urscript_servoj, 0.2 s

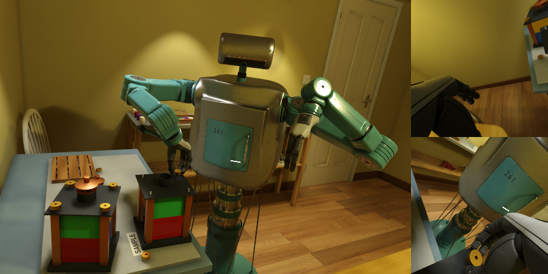R joints 103 15 -101 76 132 -95 -110, 425 -64 979, 0 0 -100, -98 20 0, 26, tips 15 26 124, 24 67 125, 7 67 125. L joints 61 65 -17 143 76 -109 58, 379 285 1100, 0 0 -100, -100 0 0, 96, tips 15 12 123, 21 -106 124, 4 -106 125. Torso joints 289. Base. Camera 1226 361 1384, -88 -37 -29, -42 90 11
servoj([1.8009, 0.2702, -1.7596, 1.3333, 2.3043, -1.6535, -1.9117]) # right
rq_move(186) # right
set_thumb([0.015, 0.026, 0.124]) # right
set_index([0.024, 0.067, 0.125]) # right
set_middle([0.007, 0.067, 0.125]) # right
servoj([1.0662, 1.1398, -0.3011, 2.4997, 1.3194, -1.9014, 1.0121]) # left
rq_move(0) # left
set_thumb([0.015, 0.012, 0.123]) # left
set_index([0.021, -0.106, 0.124]) # left
set_middle([0.004, -0.106, 0.125]) # left
set_torso([0.289])
set_base([0.000, 0.000, 0.0000])

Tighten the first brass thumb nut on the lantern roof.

servoj([1.7983, 0.2814, -1.7576, 1.3352, 2.3073, -1.6367, -1.8856]) # right
rq_move(217) # right
set_thumb([0.015, 0.030, 0.124]) # right
set_index([0.024, 0.060, 0.125]) # right
set_middle([0.007, 0.060, 0.125]) # right
servoj([1.0676, 1.1383, -0.3029, 2.4989, 1.3183, -1.9024, 1.0121]) # left
set_base([0.000, 0.000, 0.0003])
